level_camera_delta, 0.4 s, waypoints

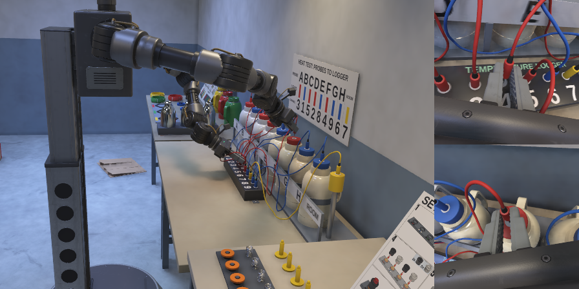R 311 426 1559, 62 65 43, 57 0 -82, 11. L 134 618 1709, 85 51 -12, -12 -3 -99, 11. Base. Camera 1460, 1 31 95, 100 -5 0

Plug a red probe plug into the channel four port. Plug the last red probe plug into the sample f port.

R500510500500500500489 L500510501500500500490 B500500500
